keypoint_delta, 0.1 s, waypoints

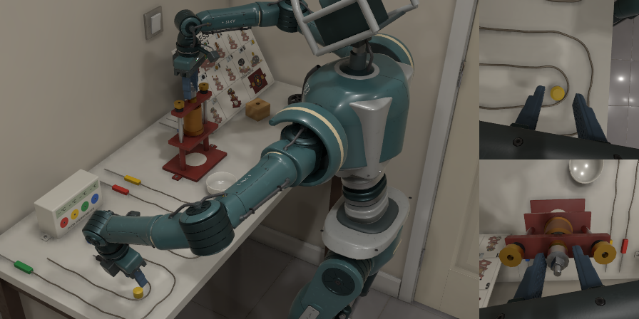R -143 918 1660, 0 100 0, -34 0 -94, 37. L -249 1107 1105, 23 94 25, 75 0 -66, 40. Base. Camera 2021, 0 57 82, 100 0 0

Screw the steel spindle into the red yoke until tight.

R500501501500499500501499500 L501499501499500501498500500 B500501500
